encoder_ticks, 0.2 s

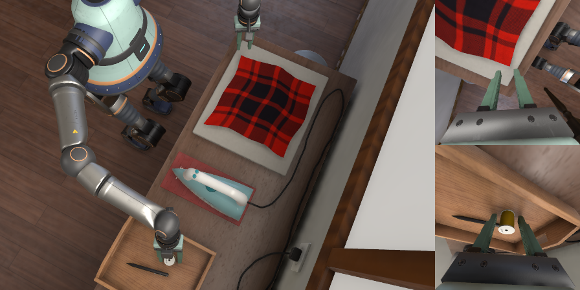R joints 105 50 -124 51 -92 70 -110, 558 -577 880, 14 -39 -91, 93 38 -2, 48. L joints 126 39 -125 101 -64 71 -9, 451 186 932, 4 -7 -100, -85 -52 0, 28. Torso joints 265. Camera 657 -479 2002, -11 26 -96, 90 44 1
3243,2620,635,2628,1001,2848,794,48,3481,2489,622,3198,1325,2855,1949,28,265

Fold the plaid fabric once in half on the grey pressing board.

3245,2620,635,2629,1001,2850,794,48,3481,2490,622,3198,1324,2854,1949,28,265
